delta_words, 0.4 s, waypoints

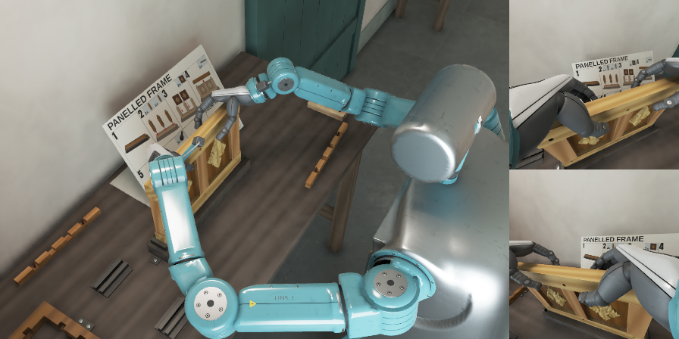R -111 989 987, -44 62 -65, -83 -2 55, 48, tips 15 15 125, 21 78 125, 4 78 125. L -179 992 884, 36 78 51, 83 -2 -56, 48, tips 15 -15 124, 21 -78 125, 5 -78 125. Base. Camera 1239, 0 76 65, 100 0 0

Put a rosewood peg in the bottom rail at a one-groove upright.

R up 47 open 1t500500500i500500500m500500500 L up 47 tipaway 0 open 1t500500500i500500500m500500500
